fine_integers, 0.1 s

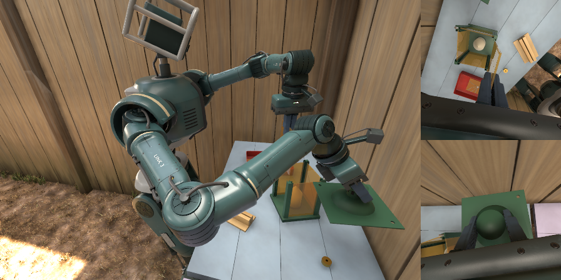R 608 -208 266, 61 12 -78, 19 -98 0, 45. L 450 -46 334, -1 7 -100, -95 -33 -1, 3. Base. Camera 385 -665 614, -27 85 -45, 96 27 -6
60789,-20824,26616,-28865,-2786,-10155,4507,45009,-4591,33433,-25196,17940,739,255,0,0,0

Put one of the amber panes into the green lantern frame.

60733,-20832,26669,-28861,-2785,-10166,3515,45016,-4781,32434,-25254,17981,658,3,-12,-2,0
